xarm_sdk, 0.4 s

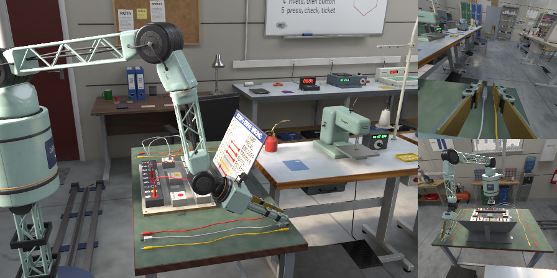R 986 -412 853, 86 -3 -50, -4 -100 0, 31. Base. Camera 489 -1459 1556, 20 92 -34, 98 -21 0
arm.set_servo_cartesian([986.4, -411.5, 853.3, -179.5, -59.9, -2.8])
arm.set_gripper_position(150)
base.move(0.0, 0.0, 0.0)

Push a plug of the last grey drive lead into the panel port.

arm.set_servo_cartesian([986.4, -408.7, 850.7, -179.9, -59.8, -2.8])
